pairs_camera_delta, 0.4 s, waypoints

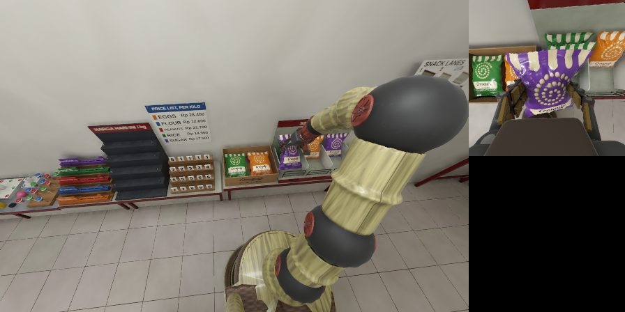R 313 -44 888, -7 29 96, 99 -6 9, 83. Base. Head -6 53. Camera 1791, 0 -60 -80

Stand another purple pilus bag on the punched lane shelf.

position x=+103 y=-9 z=+0 rotation rx=+10.7 ry=+0.1 rz=+1.0 grip=-1 | base forward=+0 left=+0 turn_left=+0.0
